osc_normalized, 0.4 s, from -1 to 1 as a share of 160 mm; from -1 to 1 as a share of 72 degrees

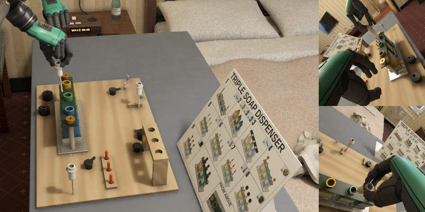R 475 32 243, 7 -1 -100, 98 -18 7, 13, tips 16 33 125, 24 60 125, 6 62 126, -10 41 61, -22 40 55. L 476 278 204, 13 -28 -95, -15 94 -30, 28, tips 15 -25 124, 24 -68 125, 7 -68 125, -10 -40 66, -21 -39 60. Base. Camera 483 -1174 902, 20 80 -56, 98 -22 4

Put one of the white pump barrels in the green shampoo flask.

[0.096, -0.037, -0.016, 0.000, 0.000, 0.000, 1.00, 0.000, 0.000, 0.000, 0.000, 0.000, 0.000, 0.000, 0.000, 0.000, 0.000, 0.000, 0.000, 0.000, 0.000, 0.000, 0.000, 0.000, 0.000, 0.000, 0.000, 0.000, 0.42, 0.000, 0.000, 0.000, 0.000, 0.000, 0.000, 0.000, 0.000, 0.000, 0.000, 0.000, 0.000, 0.000, 0.000, 0.000, 0.000, 0.000, 0.000]
